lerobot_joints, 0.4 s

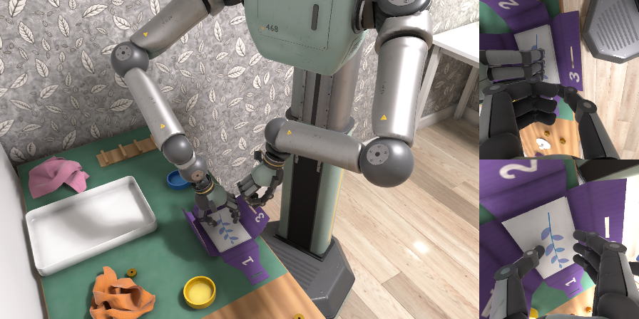R joints 63 26 -110 90 -55 -6 11, 363 -71 802, -24 20 -95, -73 61 31, 46, tips 0 -33 145, 23 31 146, 0 31 146, -23 30 146. L joints 56 22 -109 118 -60 -58 134, 303 8 862, 27 -19 -95, -73 60 -32, 0, tips 0 0 145, 23 -11 108, 0 -11 108, -23 -11 108. Torso joints 885. Base. Camera 982 449 1705, -62 -45 -64, -58 82 -2
{"right_j1.pos": 63.4, "right_j2.pos": 25.8, "right_j3.pos": -109.6, "right_j4.pos": 90.1, "right_j5.pos": -54.7, "right_j6.pos": -6.3, "right_j7.pos": 10.8, "right_grip.pos": 36, "right_thumb_x.pos": 0.0, "right_thumb_y.pos": -32.9, "right_thumb_z.pos": 144.7, "right_index_x.pos": 23.0, "right_index_y.pos": 30.7, "right_index_z.pos": 146.3, "right_middle_x.pos": 0.0, "right_middle_y.pos": 30.7, "right_middle_z.pos": 146.5, "right_ring_x.pos": -23.0, "right_ring_y.pos": 30.4, "right_ring_z.pos": 146.2, "left_j1.pos": 56.3, "left_j2.pos": 21.9, "left_j3.pos": -109.0, "left_j4.pos": 118.2, "left_j5.pos": -59.8, "left_j6.pos": -58.2, "left_j7.pos": 134.2, "left_grip.pos": 0, "left_thumb_x.pos": 0.0, "left_thumb_y.pos": 0.3, "left_thumb_z.pos": 145.3, "left_index_x.pos": 23.0, "left_index_y.pos": -10.8, "left_index_z.pos": 108.2, "left_middle_x.pos": 0.0, "left_middle_y.pos": -11.4, "left_middle_z.pos": 108.5, "left_ring_x.pos": -23.0, "left_ring_y.pos": -10.9, "left_ring_z.pos": 108.1, "t1.pos": 884.6, "forward.pos": 0.0, "left.pos": 0.0, "turn_left.pos": 0.0}

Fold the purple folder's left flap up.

{"right_j1.pos": 59.3, "right_j2.pos": 32.6, "right_j3.pos": -106.0, "right_j4.pos": 96.2, "right_j5.pos": -49.4, "right_j6.pos": -13.4, "right_j7.pos": 28.1, "right_grip.pos": 37, "right_thumb_x.pos": 0.0, "right_thumb_y.pos": -32.5, "right_thumb_z.pos": 144.5, "right_index_x.pos": 23.0, "right_index_y.pos": 31.1, "right_index_z.pos": 146.3, "right_middle_x.pos": 0.0, "right_middle_y.pos": 31.2, "right_middle_z.pos": 146.4, "right_ring_x.pos": -23.0, "right_ring_y.pos": 30.3, "right_ring_z.pos": 145.8, "left_j1.pos": 65.7, "left_j2.pos": 29.8, "left_j3.pos": -113.8, "left_j4.pos": 116.8, "left_j5.pos": -47.7, "left_j6.pos": -42.3, "left_j7.pos": 102.7, "left_grip.pos": 0, "left_thumb_x.pos": 0.0, "left_thumb_y.pos": 0.5, "left_thumb_z.pos": 144.7, "left_index_x.pos": 23.0, "left_index_y.pos": -10.3, "left_index_z.pos": 109.0, "left_middle_x.pos": 0.0, "left_middle_y.pos": -12.1, "left_middle_z.pos": 108.3, "left_ring_x.pos": -23.0, "left_ring_y.pos": -10.5, "left_ring_z.pos": 108.5, "t1.pos": 884.6, "forward.pos": 0.0, "left.pos": 0.0, "turn_left.pos": 0.0}
